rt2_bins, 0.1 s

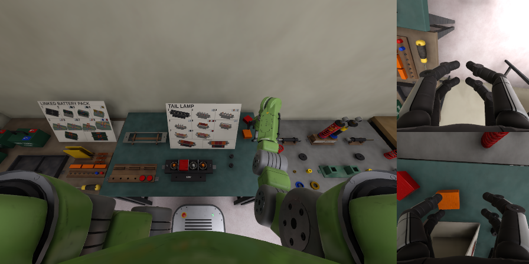R 568 -351 79, -1 -1 -100, -100 -8 1, 76, tips 18 -46 147, 18 46 147, -18 46 147, -18 -46 147. L 93 588 124, 0 15 -99, -99 -14 -2, 10, tips 18 13 146, 18 -13 146, -18 -13 146, -18 13 146. Base. Head 0 57. Camera 106 1 814, 54 0 -84, 0 -100 0

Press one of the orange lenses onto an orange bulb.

0 128 128 128 128 128 128 100 128 128 128 128 128 128 128 128 128 128 128 128 128 128 128 128 128 128 234 128 128 128 128 128 128 128 128 128 128 128 128 140 131 128 128 128
